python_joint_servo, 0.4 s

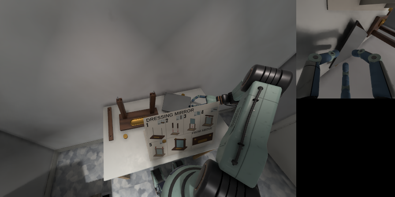R joints 53 60 85 59 75 -154, 399 -283 57, 43 70 -57, 30 49 82, 38, tips 0 -27 146, 23 13 147, -23 13 147. Torso joints 258. Base. Camera 45 188 758, 58 -18 -80, -30 -96 0
arm.servo_j([0.929, 1.052, 1.483, 1.032, 1.301, -2.695])
arm.gripper.move(0.038)
arm.move_thumb(0.000, -0.027, 0.146)
arm.move_index(0.023, 0.013, 0.147)
arm.move_middle(-0.023, 0.013, 0.147)
torso.move(0.258)
base.move(0.000, 0.000, 0.000)

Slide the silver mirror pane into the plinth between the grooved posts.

arm.servo_j([0.892, 1.084, 1.490, 1.069, 1.263, -2.718])
arm.move_index(0.024, 0.013, 0.147)
